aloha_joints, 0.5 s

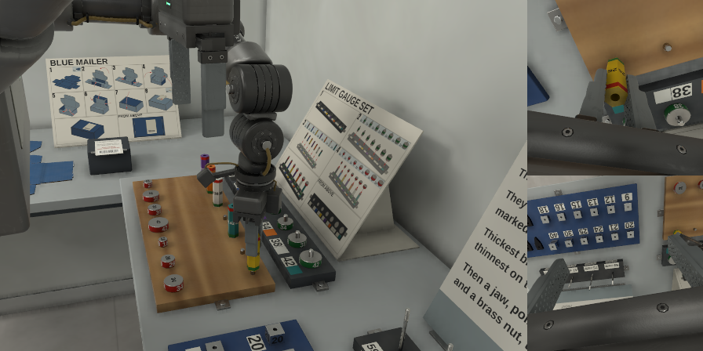R joints 134 27 -89 143 -68 39 -146, 312 -155 386, 0 0 -100, 0 100 0, 110. L joints 89 3 -113 95 -67 -3 145, 467 38 62, 0 0 -100, 59 81 0, 20. Torso joints 843. Base. Camera 172 -652 540, 37 83 -41, 92 -40 3
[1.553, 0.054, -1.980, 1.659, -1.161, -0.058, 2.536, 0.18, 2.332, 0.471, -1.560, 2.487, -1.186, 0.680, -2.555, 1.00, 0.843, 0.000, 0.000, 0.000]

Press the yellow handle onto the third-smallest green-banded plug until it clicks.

[1.661, 0.252, -2.000, 1.698, -1.154, 0.032, 2.200, 0.00, 2.332, 0.474, -1.560, 2.490, -1.185, 0.681, -2.555, 1.00, 0.843, 0.000, 0.000, 0.000]
